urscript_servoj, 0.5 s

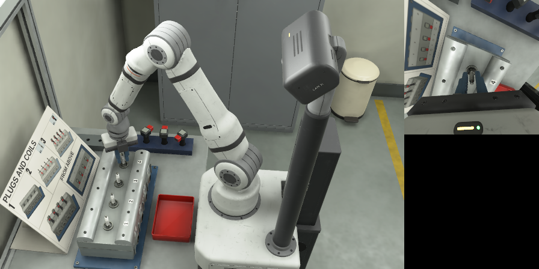R joints 24 29 125 0 27 -141, 450 -172 149, 0 0 -100, -89 -45 0, 17. Torso joints 605. Base. Camera 131 856 1341, 3 -70 -71, -100 -7 2
servoj([0.4166, 0.5038, 2.1741, 0.0045, 0.4638, -2.4552])
rq_move(216)
set_torso([0.605])
set_base([0.000, 0.000, 0.0000])

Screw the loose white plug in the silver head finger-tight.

servoj([0.4149, 0.5013, 2.1756, 0.0036, 0.4649, -2.5127])
rq_move(255)
